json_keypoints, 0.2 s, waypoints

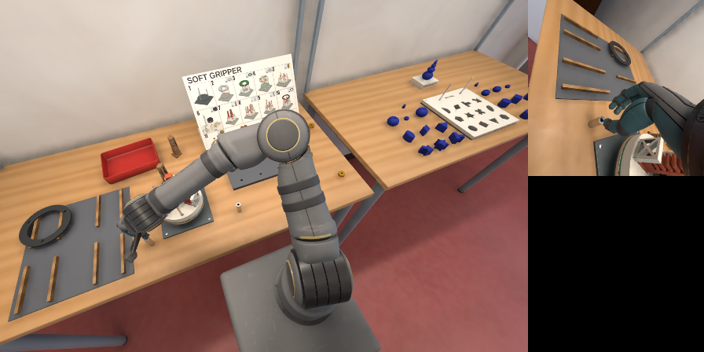R 351 360 74, 0 0 -100, 70 72 0, 18, tips 13 26 103, 19 57 105, 5 56 104. Base. Camera 8 131 662, 55 -23 -80, -38 -93 0
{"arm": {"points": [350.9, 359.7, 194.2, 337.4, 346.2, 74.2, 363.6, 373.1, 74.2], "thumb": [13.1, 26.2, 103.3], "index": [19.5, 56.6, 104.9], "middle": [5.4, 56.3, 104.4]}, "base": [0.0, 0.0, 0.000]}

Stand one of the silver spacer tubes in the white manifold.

{"arm": {"points": [351.1, 359.8, 194.6, 333.9, 342.4, 74.7, 367.5, 377.0, 74.6], "thumb": [13.0, 18.9, 104.9], "index": [19.6, 59.5, 105.6], "middle": [5.4, 60.0, 105.2]}, "base": [-0.1, -0.1, 0.000]}
